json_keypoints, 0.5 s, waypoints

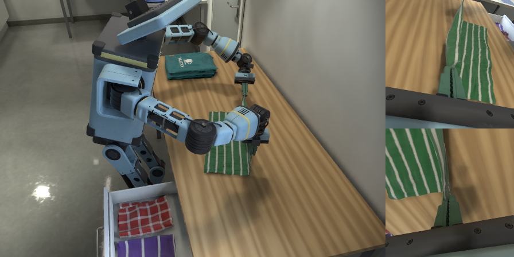R 550 -212 912, 1 0 -100, 100 -1 1, 2. L 558 251 914, 0 -85 -53, -100 -3 4, 2. Base. Camera 317 -1238 1893, -2 77 -64, 100 4 0
{"right": {"points": [549.5, -211.5, 1032.2, 539.5, -211.5, 912.1, 561.4, -211.7, 912.3]}, "left": {"points": [558.4, 352.4, 977.5, 547.5, 250.4, 914.4, 569.2, 251.0, 913.4]}, "base": [0.0, 0.0, 0.000]}

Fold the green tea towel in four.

{"right": {"points": [513.1, -215.5, 1022.6, 508.1, -215.2, 902.3, 528.0, -216.2, 903.1]}, "left": {"points": [543.2, 342.1, 971.1, 529.8, 243.6, 903.2, 549.3, 240.7, 906.5]}, "base": [-0.1, 0.0, 0.000]}
